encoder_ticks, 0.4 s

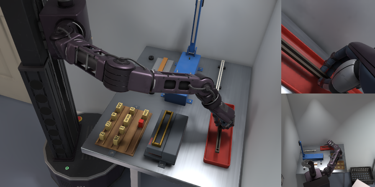R joints 102 51 -119 67 81 -45 42, 634 -380 47, 0 0 -100, 96 -29 0, 9, tips 13 28 104, 20 49 105, 5 50 105, -8 34 48, -18 34 44. Torso joints 562. Base. Camera 350 -996 778, 0 73 -68, 100 1 0
3211,2629,692,2807,2968,1540,2522,9,13,28,104,20,49,105,5,50,105,-8,34,48,-18,34,44,562,0,0,2048

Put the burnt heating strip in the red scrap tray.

3174,2626,692,2800,2946,1573,2543,0,14,37,101,19,44,103,5,45,103,-8,35,48,-18,34,44,562,0,0,2048
